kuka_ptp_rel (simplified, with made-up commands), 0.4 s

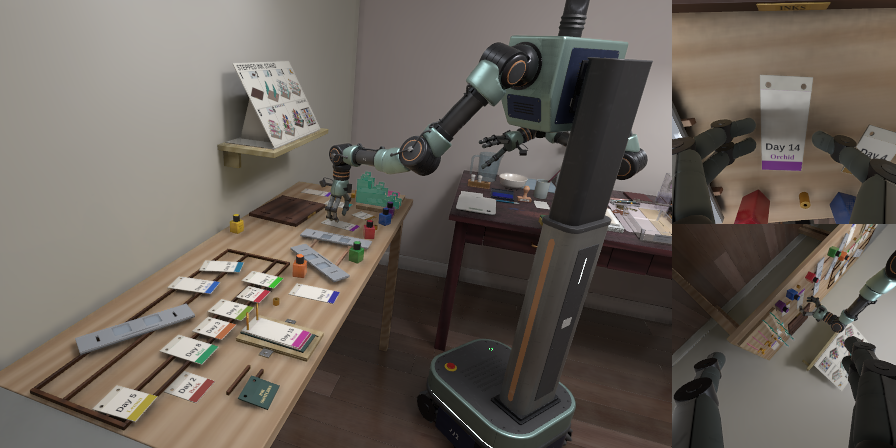R joints -30 13 139 61 -72 -90, 331 -75 251, 36 79 -50, -34 61 72, 126, tips 0 -75 146, 12 74 147, -12 74 147. L joints 16 30 66 29 -84 108, 478 474 30, 0 0 -100, 50 -87 0, 57, tips 0 38 135, 12 -36 136, -12 -37 137. Torso joints 833. Base. Camera -761 1262 615, 78 -49 -39, -51 -86 5

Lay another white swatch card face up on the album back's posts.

R: PTP_REL {A1 0.06, A2 0.03, A3 -0.05, A4 0.03, A5 0.00, A6 0.03}
L: PTP_REL {A1 0.10, A2 -0.20, A3 -0.45, A4 -0.19, A5 0.33, A6 -0.14}
L: GRIP(56.5)
